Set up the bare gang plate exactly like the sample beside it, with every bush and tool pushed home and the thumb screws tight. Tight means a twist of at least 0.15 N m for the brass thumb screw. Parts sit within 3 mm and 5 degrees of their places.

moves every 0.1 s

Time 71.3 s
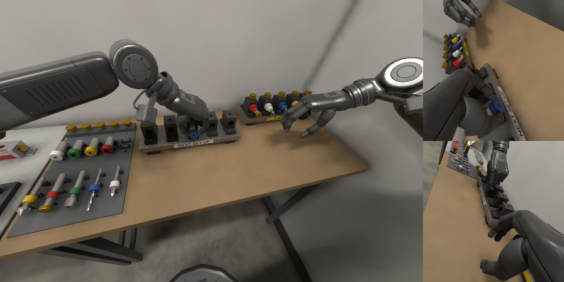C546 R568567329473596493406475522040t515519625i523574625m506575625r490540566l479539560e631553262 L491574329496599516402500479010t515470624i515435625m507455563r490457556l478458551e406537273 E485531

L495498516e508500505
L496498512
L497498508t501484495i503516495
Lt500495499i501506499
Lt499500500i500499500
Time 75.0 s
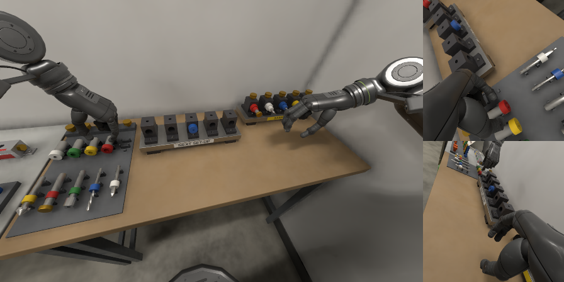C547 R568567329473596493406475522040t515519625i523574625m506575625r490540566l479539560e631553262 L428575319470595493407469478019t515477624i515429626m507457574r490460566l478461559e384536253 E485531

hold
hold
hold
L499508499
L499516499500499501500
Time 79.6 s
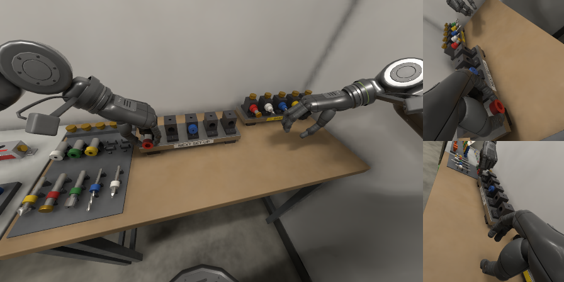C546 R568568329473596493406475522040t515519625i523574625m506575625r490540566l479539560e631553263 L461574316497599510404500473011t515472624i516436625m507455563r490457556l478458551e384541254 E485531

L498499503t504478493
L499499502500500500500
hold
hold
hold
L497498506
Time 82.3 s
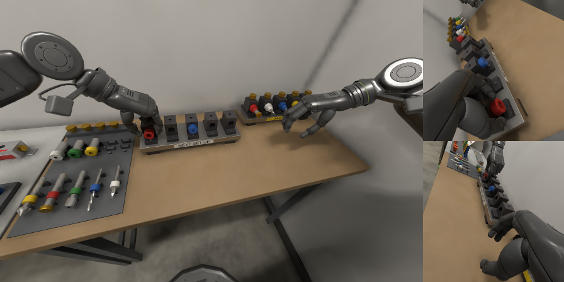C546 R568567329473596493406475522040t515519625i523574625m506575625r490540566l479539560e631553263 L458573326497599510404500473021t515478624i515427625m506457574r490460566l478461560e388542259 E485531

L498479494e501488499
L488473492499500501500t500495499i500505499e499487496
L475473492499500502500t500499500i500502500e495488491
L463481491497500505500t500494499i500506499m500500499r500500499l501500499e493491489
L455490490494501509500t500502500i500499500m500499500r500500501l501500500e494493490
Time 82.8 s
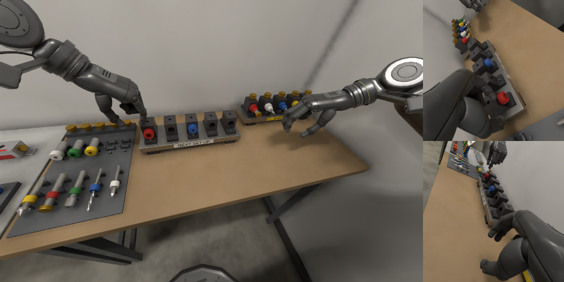C546 R568567329473596493406475522040t515519625i523574625m506575625r490540566l479539560e631553263 L448562323493599508404495473017t515476624i515430625m506457574r490460566l479461559e386536255 E485531

L451497490493501511500e495492491
L451500491493501512500t500503501m500500501r500500501
L454505491493501511500
L459512491493501510500
L470522493495501507500
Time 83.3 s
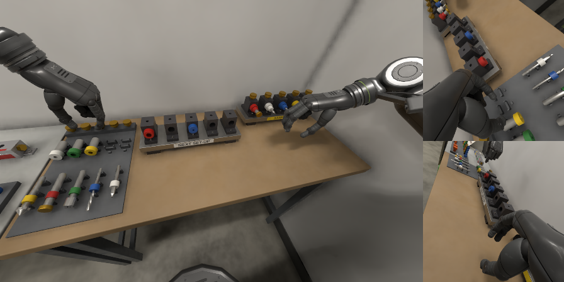C546 R568567329473596493406475522040t515519625i523574625m506575625r490540566l479539560e631553262 L423564318474596495406474477019t515477624i515429625m506457574r490460566l479461560e383534251 E485531

L482529496498500505500e494509495
L491528498
L497522498
L499513498
L499503499500500500500
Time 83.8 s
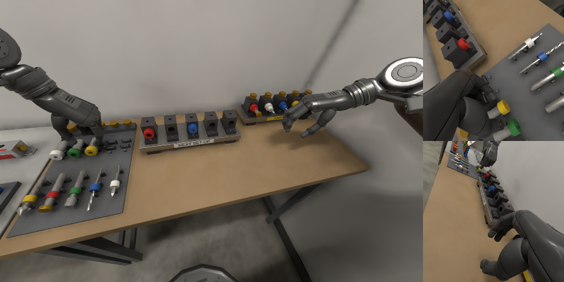C546 R568567329473596493406475522040t515519625i523574625m506575625r490540566l479539560e631553262 L418577317470595493407469478019t515477625i515429625m506457574r490460566l479461560e380539249 E485531

L500499499
hold
L500500499
L499507499
L499515499500499500500
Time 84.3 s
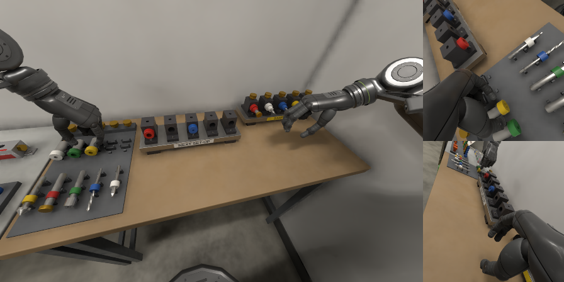C546 R568567329473596493406475522040t515519625i523574625m506575625r490540566l479539560e631553262 L418578317470595493408469478019t515477625i515429625m506457574r490460566l479461560e380540249 E485531

L499519499
L500517499
L500509499
hold
L499499499
Lt500496500i500501500
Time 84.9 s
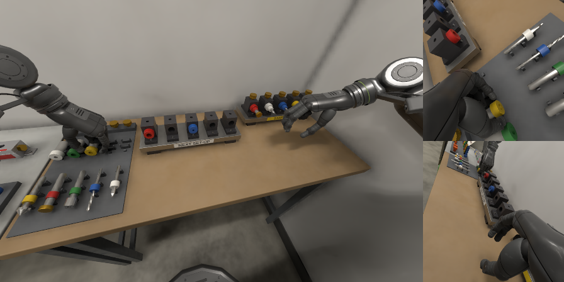C546 R568567329473596493406475522040t515519625i523574625m506575625r490540566l479539560e631553262 L418585317470595493408469477019t515477625i515429625m506457574r490460566l479461560e379543248 E485531

Lt500491500i500507501
Lt500489500i500510501
Lt500499500
Lt500495498i500504498m500500499r500500499
Lt501486495i502511495m500500497r500500497l500500498
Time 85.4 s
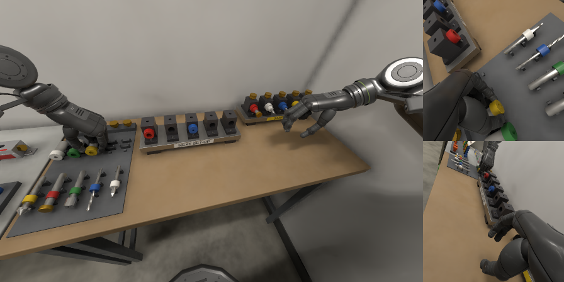C546 R568567329473596493406475522040t515519625i523574625m506575625r490540566l479539560e631553263 L418585317470595493408469477012t515473625i515435626m506457574r490460566l479461560e379543248 E485531

Lt502475491i503517492
Lt502478492i503518493m500500497r500500497l501500497
Lt502478493i503520493m500500497r500500497
Li503521493m500500497r500500497l501500497
Lm500500497r500500497
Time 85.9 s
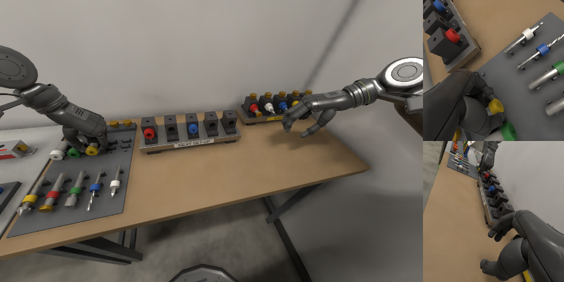C546 R568567329473596493406475522040t515519625i523574625m506575625r490540566l479539560e631553262 L418585317470595493408469477009t515470624i516434625m506457569r490460562l480461556e379543248 E485531

Lm500500497r500500497l500500498
Lm500500497r500500497l500500498
hold
Lm500500497r500499498l500499498
L501499499
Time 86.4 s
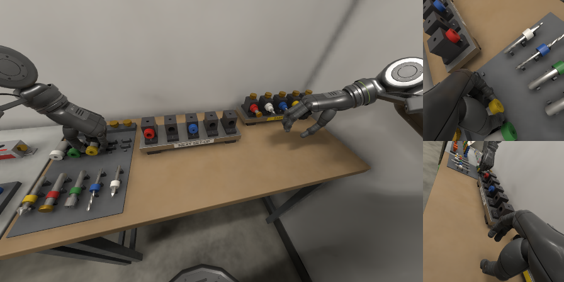C546 R568567329473596493406475522040t515519625i523574625m506575625r490540566l479539560e631553262 L418585317470595493408469477009t515470624i515434625m506457565r491460558l479460553e379543248 E485531

hold
Lt502478492i503520493m500499499r499499499l500499499
hold
hold
L500489499m500499499r500499499l500499499
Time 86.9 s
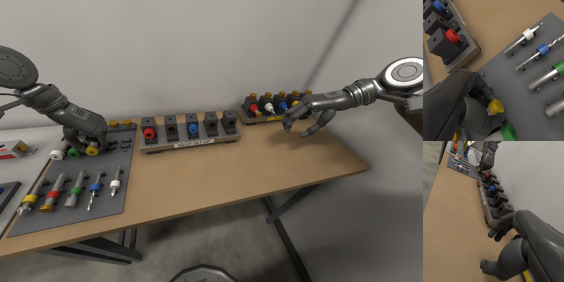C546 R568567329473596493406475522040t515519625i523574625m506575625r490540566l479539560e631553262 L418585317470595493408469477010t516470624i515435625m506456563r490459557l479459551e380543248 E485531

L503480498e503489502
L513477494
L525479489
L538484484
L546489482
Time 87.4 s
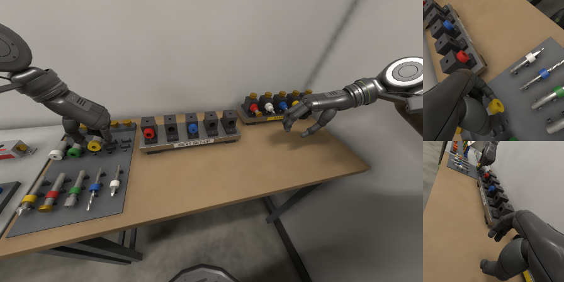C546 R568567329473596493406475522040t515519625i523574625m506575625r490540566l479539560e631553262 L429575313470595493408469477010t515470624i515434625m506455562r490458556l478458551e381537249 E485531

L550492482e510490510
L550493484500500499500e513489513
L551494490502500497500e515492516
L552497497503500495500e517497519
L552497504504501494500e521498522
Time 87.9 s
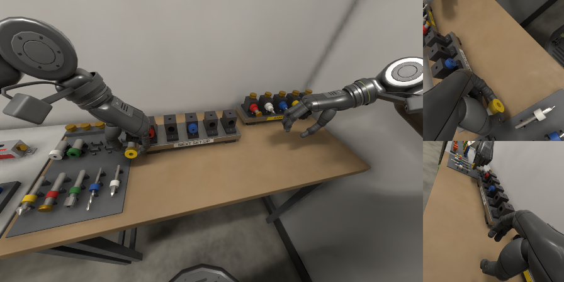C547 R568567329473596493406475522040t515519625i523574625m506575625r490540566l479539560e631553263 L457572307473596495407472477010t515470624i515434625m506455562r490458556l478458551e389533257 E485531

L551498509506502493500e523498522
L551499511506501493500e524501522
L550499511506501493500e525501521
L551500512507502493500e528501521
L550500512507502493500e529502520
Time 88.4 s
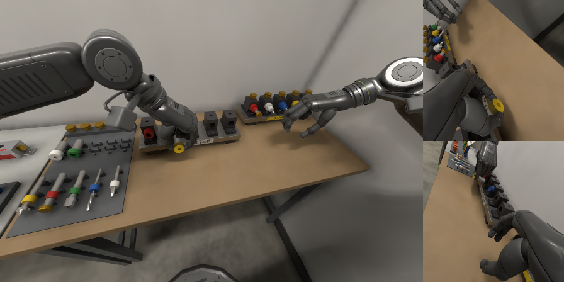C546 R568567329473596493406475522040t515519625i523574625m506575625r490540566l479539560e631553262 L485573313484599506404486478010t515470624i515434625m506455562r490458556l478458551e403533269 E485531

L549499512506501493500e529502518
L547500512506501493500e528503516
L537500514506501494500e526504514
L525499516504501495500e520504510
L511499517503500497500e514504507
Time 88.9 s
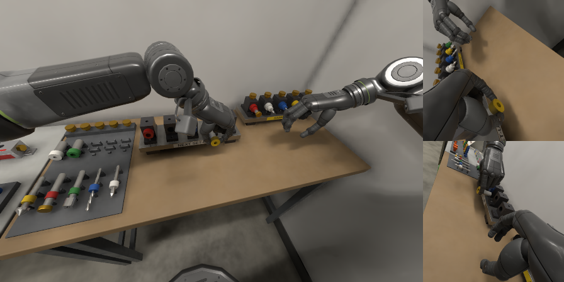C546 R567567329473596493406475522040t515519625i523574625m506575625r490540566l479539560e631553262 L508573321495599515402498479010t515470624i515434625m506455562r490458556l478458551e417534277 E485531

L501499515
L498498509
hold
L499498499
hold
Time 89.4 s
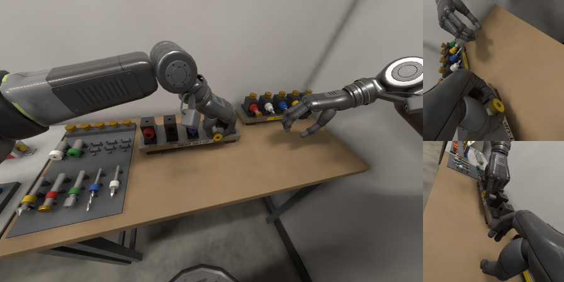C546 R567567329473596493406475522040t515519625i523574625m506575625r490540566l479539560e631553262 L509573326496599516402500479010t515470624i515434625m506455562r490458556l478458551e419535278 E485531

hold
hold
L499499499
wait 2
Lt501478493r500499500
L499498499
hold
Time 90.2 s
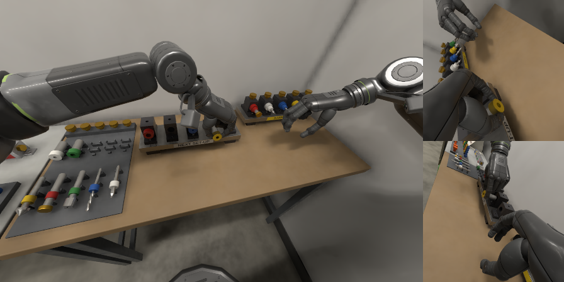C546 R567567329473596493406475522040t515519625i523574625m506575625r490540566l479539560e631553262 L508573326496599516402500479010t515470624i515434625m506455562r490457556l478458551e419535278 E485531

L498498499501501500500
L497499500502503500500
L497499501502503500500
L498499502501502500500
L498499502
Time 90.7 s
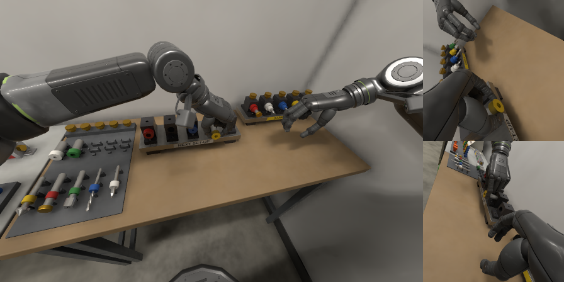C546 R567567329473596493406475522040t515519625i523574625m506575625r490540566l479539560e631553262 L507573327497598518402500482010t514470624i515434625m506455562r490457556l478458551e418536278 E485531

L499499502
L499498502
hold
hold
hold
L497498506
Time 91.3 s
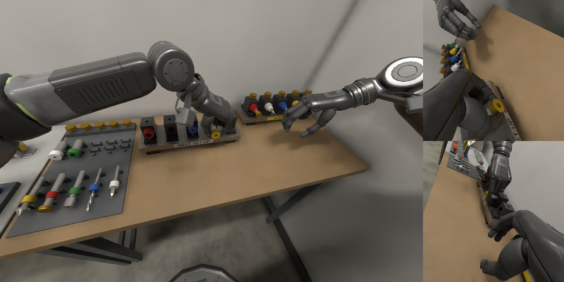C546 R567567329473596493406475522040t515519625i523574625m506575625r490540566l479539560e631553262 L507573328496598518402500482010t515470624i515434625m506455562r490457556l478458551e419536278 E485531

L495498513
L495499517
L496499517
L496498512
L497498507t501483495i502515496
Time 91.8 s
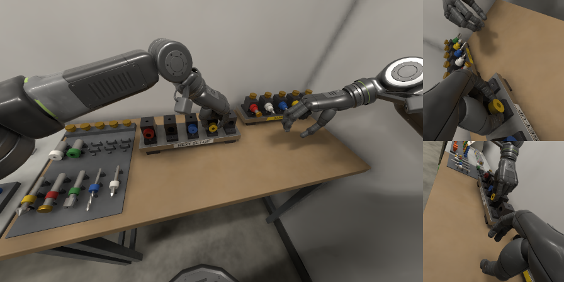C547 R567567329473596493406475522040t515519625i523574625m506575625r490540566l479539560e631553262 L505573336497598518402500482010t515470624i515434625m506455562r490457556l478458551e421538280 E485531

L498499503t501494499i501505499
Lt499501500i500499500
Lt499501500i500499500
Lt498502500i500499500
L499499500t498502500i500498500
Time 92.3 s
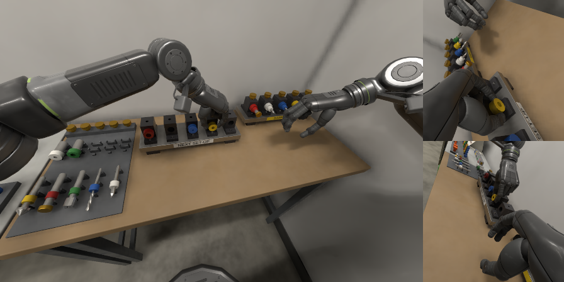C546 R567567329473596493406475522040t515519625i523574625m506575625r490540566l479539560e631553263 L505573337497598518402500482013t517472625i515432625m506455562r490457556l478458551e422539280 E485531

Lt498507500i500496500m500501502r500501501l500501501
Lt498508500i500495500m500501506r500502504
Lt498507499i500497500m500500507r500501504l501502505
Lt499503500i499500500m500500506r500501507l500501504
Lt500499500i500501500m500500506l501501506
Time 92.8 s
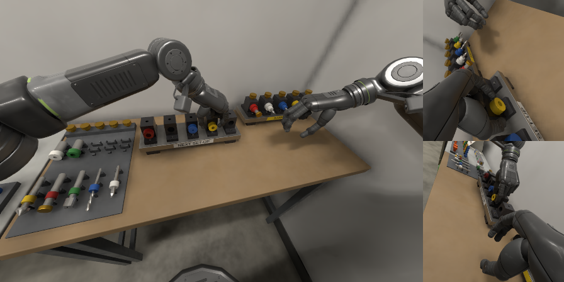C546 R567567329473596493406475522040t515519625i523574625m506575625r490540566l479539560e631553262 L505573338496598518402500482023t515480624i515427625m506456569r490459561l479460555e422539280 E485531

Lm500501505r500501505l500501504
Lm500500502l501501504
Lm500500502l500500502
hold
L499497498
L499488496
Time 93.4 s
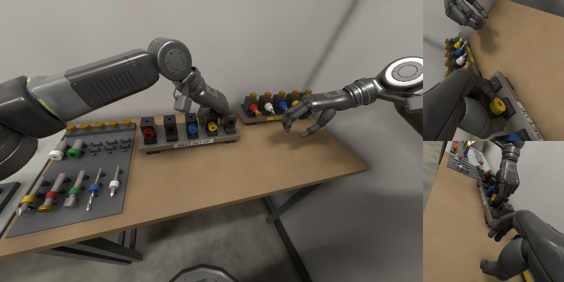C546 R567567329473596493406475522040t515519625i523574625m506575625r490540566l479539560e631553262 L505573337496598518402500482021t515478624i515428625m506456574r490460566l479461559e422538280 E485531

L497478493t500499500i500501500e501487498
L487470491t500495499i500504499e493484494
L474469490500500501500t500499500i500501500e485485491
L460477490498499502500t500496499i500504499e477490488
L451486489496499503500t500502501i500499501e472496486
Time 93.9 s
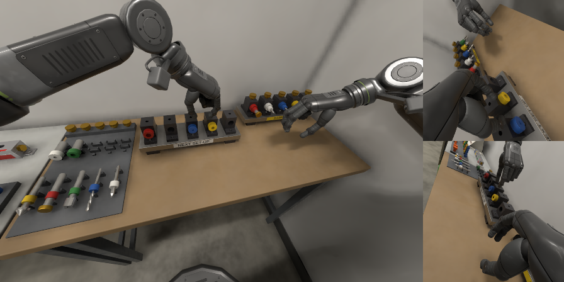C546 R567567329473596493406475522040t515519625i523574625m506575625r490540566l479539560e631553262 L495560334495598518402498482018t515476624i515430625m506456574r490460566l479461559e415532276 E485531

L448493488496499504500e471499485
L448498487496499504500e472502485
L448499487496499504500t500501500e473500483
L448499488495498505500
L448498488495498505500
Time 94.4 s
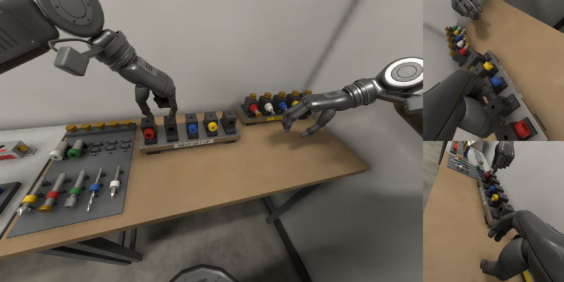C546 R568567329473596493406475522040t515519625i523574625m506575625r490540566l479539560e631553262 L466559327487599510403489480020t515477625i515429626m506456574r490460566l479461559e399532266 E485531

L448499488495499505500
L448500488496499505500e480501482
L448499488496498505500e481500481
L448499487495498505500e483499481
L448499488495499505500
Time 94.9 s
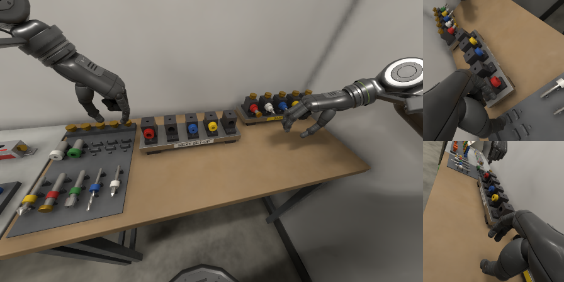C546 R568567329473596493406475522040t515519625i523574625m506575625r490540566l479539560e631553262 L438559321479598501405479478020t515478625i515429626m506456574r490460566l479461559e388533256 E485531

L448499488496499505500
L449501488496498505500
L453507489496499504500
L459515490497499503500e489506487
L473525493498499503500
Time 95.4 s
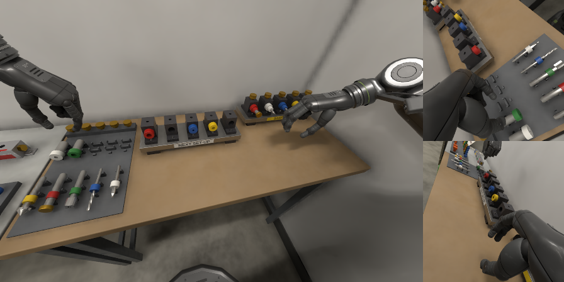C546 R568567329473596493406475522040t515519625i523574625m506575625r490540566l479539560e631553263 L412563315472596494407471478020t515478625i515429626m506456574r490460566l479461559e380535247 E485531

L485531496
L494531498
L498524498
L499513498
hold
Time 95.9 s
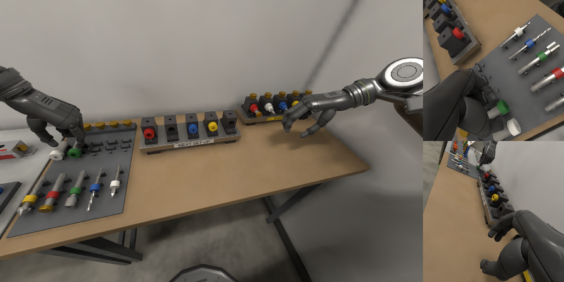C546 R568567329473596493406475522040t515519625i523574625m506575625r490540566l479539560e631553262 L408577314470595493408469478020t515478625i515429626m506456574r490460566l479461559e377542244 E485531

hold
hold
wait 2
L500508500500499500500
L500516500
L500519499499499500500
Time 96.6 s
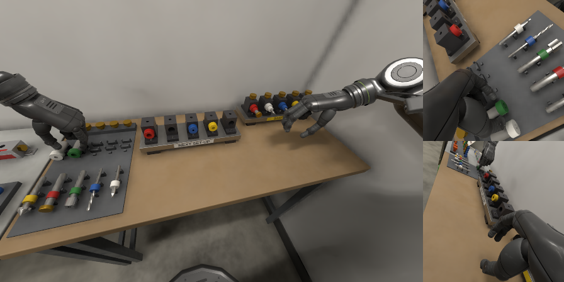C546 R568567329473596493406475522040t515519625i523574625m506575625r490540566l479539560e631553263 L408580314470595493408469477020t515478625i515429626m506456574r490460566l479461559e377543244 E485531

L500516499e499504499
L500510499
hold
hold
Lt500496500i499504500
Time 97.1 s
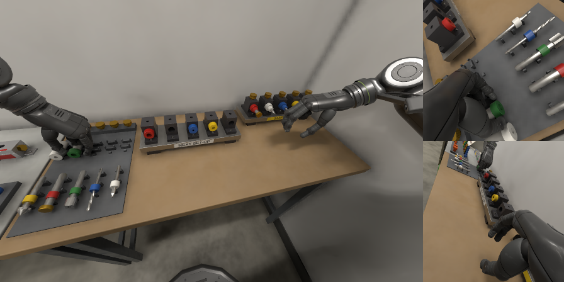C546 R568567329473596493406475522040t515519625i523574625m506575625r490540566l479539560e631553263 L408585314470595492408469477020t515478625i515429626m506456574r490460566l479461559e377544244 E485531

L499500499t500491500i500510500
Lt500496499i500504499
Lt501490497i502509497m500500498r500500499l500500499
Lt502484495i503515494m500500497r500500497l500500497
Lt502478493i503521493l501500497
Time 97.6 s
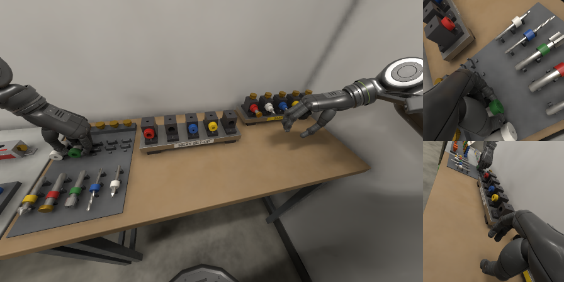C546 R568567329473596493406475522040t515519625i523574625m506575625r490540566l479539560e631553262 L408585314470595492408469477011t515472624i516435625m507456572r490460564l478461558e377544244 E485531

Lm500500497r500500497
Lm500500497r500500497l501499498
Lm500500497l500500498
Lm500500497r500500497l500500498
Lm500500497r500500497l500500498
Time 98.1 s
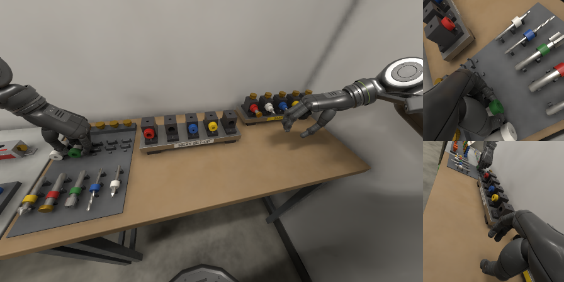C546 R568567329473596493406475522040t515519625i523574625m506575625r490540566l479539560e631553263 L408585314470595492408469477010t515471624i515435625m507456568r491460560l479460554e377544244 E485531

L500497499
L500489499m500500497r500499498l500499498
L502480499
L514478496
L528479492m500499498r499499499l500499499
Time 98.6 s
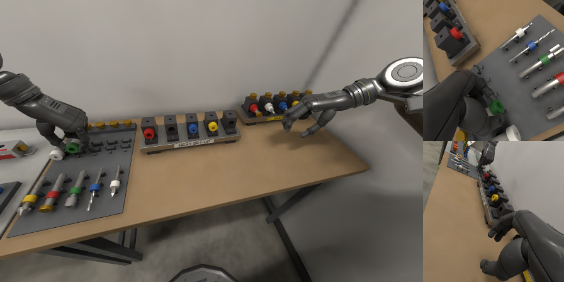C546 R568567329473596493406475522040t515519625i523574625m506575625r490540566l479539560e631553262 L412578313470595492408469477010t515471624i515435625m507456564r491459558l479459552e377542245 E485531

L541485490e506491507
L549490488e507492509
L553493487r500499499e509493512
L553494487e512492515
L554493489501500499500e514492517
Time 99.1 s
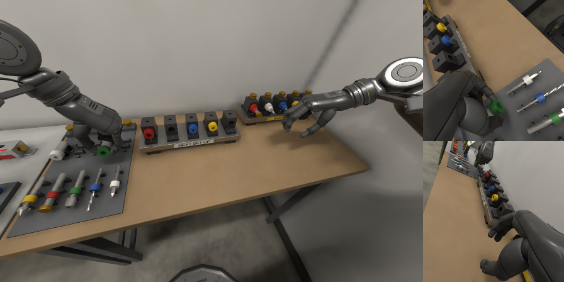C546 R568567329473596493406475522040t515519625i523574625m506575625r490540566l479539560e631553263 L439573307470595492408469477011t515471624i515435625m507455563r490458556l478458552e382538250 E485531

L553495492502500498500e517491519
L553497498502501497500
L552496504503501496500
L552499508504501495500
L551499511505501494500e527498524
